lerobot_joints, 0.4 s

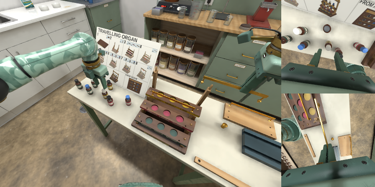R joints 96 69 -65 119 155 -141 47, 412 -331 260, 0 0 -100, 86 -50 0, 3. L joints 89 34 -81 81 117 -111 53, 576 204 109, 0 0 -100, -48 -88 0, 42. Torso joints 268. Base. Head 0 50. Camera 173 0 518, 64 0 -77, 0 -100 0
{"right_j1.pos": 96.4, "right_j2.pos": 69.1, "right_j3.pos": -64.8, "right_j4.pos": 119.5, "right_j5.pos": 154.6, "right_j6.pos": -141.4, "right_j7.pos": 46.9, "right_grip.pos": 3, "left_j1.pos": 89.5, "left_j2.pos": 34.0, "left_j3.pos": -81.4, "left_j4.pos": 81.1, "left_j5.pos": 116.6, "left_j6.pos": -110.8, "left_j7.pos": 53.4, "left_grip.pos": 38, "t1.pos": 268.0, "forward.pos": 0.0, "left.pos": 0.0, "turn_left.pos": 0.0, "pan.pos": 0.0, "tilt.pos": 49.9}

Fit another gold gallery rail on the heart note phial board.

{"right_j1.pos": 102.0, "right_j2.pos": 56.2, "right_j3.pos": -73.2, "right_j4.pos": 125.4, "right_j5.pos": 149.9, "right_j6.pos": -132.1, "right_j7.pos": 58.9, "right_grip.pos": 0, "left_j1.pos": 89.3, "left_j2.pos": 34.0, "left_j3.pos": -81.4, "left_j4.pos": 81.1, "left_j5.pos": 116.5, "left_j6.pos": -110.7, "left_j7.pos": 53.3, "left_grip.pos": 38, "t1.pos": 268.9, "forward.pos": -0.1, "left.pos": -0.1, "turn_left.pos": 0.0, "pan.pos": 0.0, "tilt.pos": 49.9}
